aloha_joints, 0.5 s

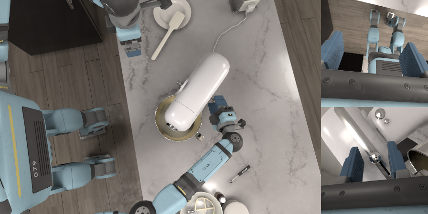R joints 91 2 -122 34 12 61 15, 815 42 240, -4 93 -36, -36 -34 -87, 42. L joints 142 37 -115 93 -50 97 -131, 542 234 559, 0 0 -100, 0 -100 0, 94. Torso joints 401. Camera 560 -57 1160, 4 13 -99, 98 -20 1
[2.472, 0.645, -2.016, 1.622, -0.878, 1.697, -2.281, 1.00, 1.593, 0.038, -2.121, 0.596, 0.212, 1.066, 0.262, 0.45, 0.401]

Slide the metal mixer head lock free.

[2.472, 0.645, -2.015, 1.622, -0.878, 1.697, -2.281, 1.00, 1.592, 0.036, -2.121, 0.595, 0.212, 1.065, 0.262, 0.00, 0.401]
